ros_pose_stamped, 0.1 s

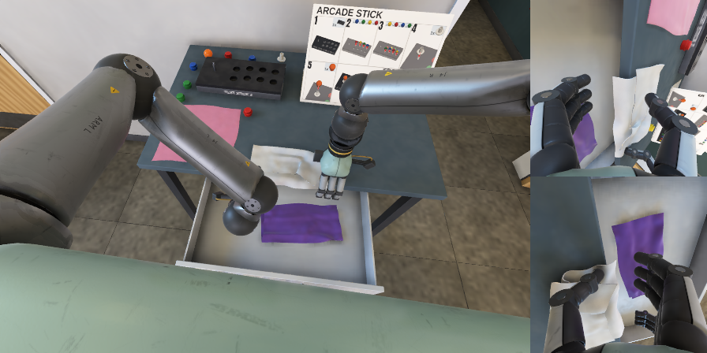R 490 -121 823, -16 1 -99, -99 0 16, 44, tips 0 -31 145, 23 30 146, 0 31 146, -23 30 147. L 466 85 811, 70 0 -71, 71 -2 70, 79, tips 0 49 145, 23 -48 147, 0 -48 147, -23 -48 146. Base. Head 8 60. Camera 122 9 1476, 49 7 -87, 14 -99 0
right_pose: {position: {x: 0.4897, y: -0.1211, z: 0.8233}, orientation: {x: 0.705, y: -0.705, z: -0.059, w: 0.054}}
right_gripper: {position: 0.0439}
right_thumb: {thumb_x: 0.0000, thumb_y: -0.0308, thumb_z: 0.1446}
right_index: {index_x: 0.0230, index_y: 0.0305, index_z: 0.1464}
right_middle: {middle_x: 0.0000, middle_y: 0.0308, middle_z: 0.1462}
right_ring: {ring_x: -0.0230, ring_y: 0.0303, ring_z: 0.1467}
left_pose: {position: {x: 0.4664, y: 0.0853, z: 0.8114}, orientation: {x: 0.659, y: 0.649, z: 0.272, w: 0.267}}
left_gripper: {position: 0.0793}
left_thumb: {thumb_x: 0.0000, thumb_y: 0.0491, thumb_z: 0.1451}
left_index: {index_x: 0.0230, index_y: -0.0479, index_z: 0.1468}
left_middle: {middle_x: 0.0000, middle_y: -0.0478, middle_z: 0.1467}
left_ring: {ring_x: -0.0230, ring_y: -0.0478, ring_z: 0.1464}
base: {forward: 0.0000, left: 0.0000, turn_left: 0.000}
head: {pan: 0.139, tilt: 1.045}

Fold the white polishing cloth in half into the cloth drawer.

right_pose: {position: {x: 0.4870, y: -0.1217, z: 0.8217}, orientation: {x: 0.705, y: -0.704, z: -0.062, w: 0.058}}
right_gripper: {position: 0.0405}
right_thumb: {thumb_x: 0.0000, thumb_y: -0.0273, thumb_z: 0.1442}
right_index: {index_x: 0.0230, index_y: 0.0308, index_z: 0.1465}
right_middle: {middle_x: 0.0000, middle_y: 0.0309, middle_z: 0.1462}
right_ring: {ring_x: -0.0230, ring_y: 0.0306, ring_z: 0.1468}
left_pose: {position: {x: 0.4663, y: 0.0853, z: 0.8115}, orientation: {x: 0.659, y: 0.649, z: 0.272, w: 0.267}}
left_gripper: {position: 0.0800}
left_thumb: {thumb_x: 0.0000, thumb_y: 0.0501, thumb_z: 0.1450}
left_index: {index_x: 0.0230, index_y: -0.0482, index_z: 0.1468}
left_middle: {middle_x: 0.0000, middle_y: -0.0481, middle_z: 0.1467}
left_ring: {ring_x: -0.0230, ring_y: -0.0481, ring_z: 0.1464}
head: {pan: 0.137, tilt: 1.042}
